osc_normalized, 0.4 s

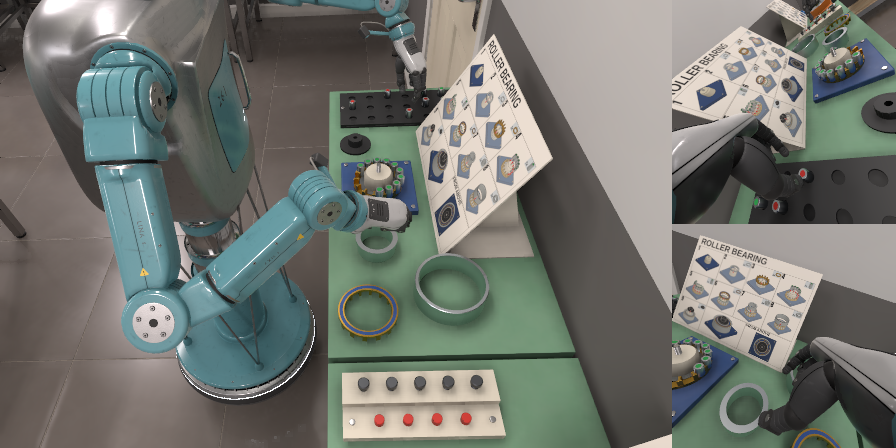R 419 -225 976, 0 42 -91, 100 0 0, 42, tips 15 7 124, 15 86 125, 7 44 74. L 523 264 935, 0 -1 -100, -56 83 0, 19, tips 15 -23 124, 16 -71 125, 6 -43 74. Base. Camera 357 -808 1637, -3 67 -75, 100 0 -4

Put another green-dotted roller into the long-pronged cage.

[0.000, 0.000, 0.000, 0.000, 0.000, 0.000, 0.12, 0.000, 0.000, 0.000, 0.000, 0.000, 0.000, 0.000, 0.000, 0.000, 0.262, 0.462, -0.024, -0.007, 0.005, 0.249, 0.61, 0.000, 0.000, 0.000, 0.000, 0.000, 0.000, 0.000, 0.000, 0.000, 0.000, 0.000, 0.000]
